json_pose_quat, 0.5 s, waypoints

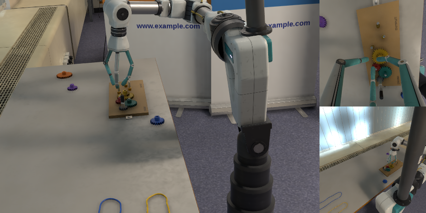R 446 -415 76, 10 -3 -99, -81 58 -10, 28, tips 0 -21 199, 18 10 199, -17 11 199. Base. Camera 334 1206 720, -3 -91 -42, -100 5 -5
{"arm": {"position": [0.446, -0.415, 0.076], "rotation": [0.040, -0.459, 0.887, -0.035], "gripper": 0.028, "thumb": [0.000, -0.021, 0.199], "index": [0.018, 0.010, 0.199], "middle": [-0.017, 0.011, 0.199]}, "base": [0.000, 0.000, 0.000]}

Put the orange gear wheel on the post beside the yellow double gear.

{"arm": {"position": [0.660, -0.385, 0.086], "rotation": [0.191, -0.459, 0.847, -0.191], "gripper": 0.030, "middle": [-0.019, 0.011, 0.200]}}
